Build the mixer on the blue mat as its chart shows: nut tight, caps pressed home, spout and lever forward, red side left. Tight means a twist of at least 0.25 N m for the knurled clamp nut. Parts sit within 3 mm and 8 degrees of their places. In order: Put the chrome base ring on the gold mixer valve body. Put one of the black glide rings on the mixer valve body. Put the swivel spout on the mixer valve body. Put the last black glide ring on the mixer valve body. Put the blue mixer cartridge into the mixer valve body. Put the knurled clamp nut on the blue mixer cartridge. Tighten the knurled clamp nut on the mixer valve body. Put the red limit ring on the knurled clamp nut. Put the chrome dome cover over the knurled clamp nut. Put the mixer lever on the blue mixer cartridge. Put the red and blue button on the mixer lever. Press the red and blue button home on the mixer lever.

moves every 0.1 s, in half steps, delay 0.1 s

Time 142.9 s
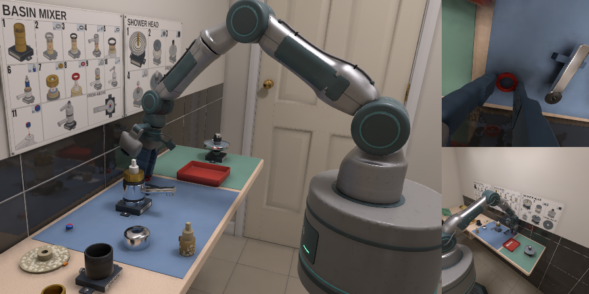C517 R445620525480598494470488405035e522493498

R504492499
R504480499
R503460492
R504442481
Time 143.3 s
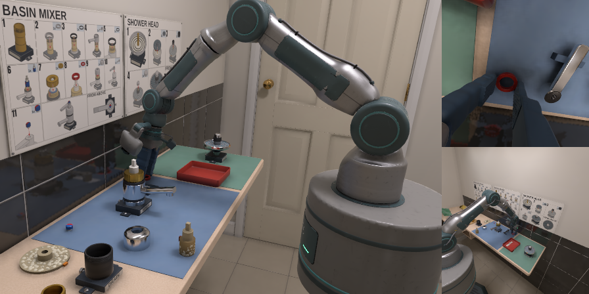C517 R445618526480598493470488405035e523491498

R503424463
R502412445
R505410429
R508412420
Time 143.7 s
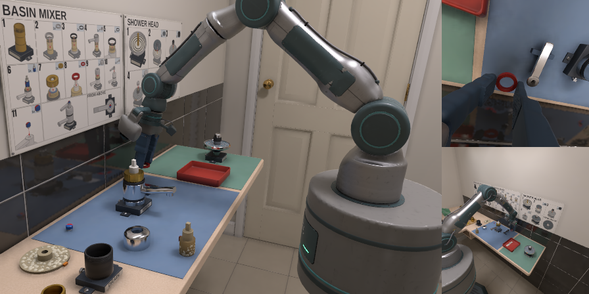C517 R445602517480598494470488405035e530479489

R507418414
R506422410
R506430404
R506438399
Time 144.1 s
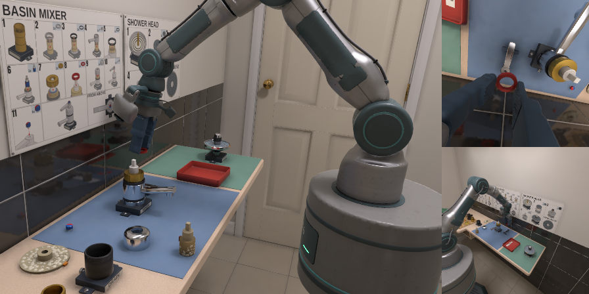C517 R446585499480598494470488405035e537469478

R507458401
R507480412
R505512434
R504536455
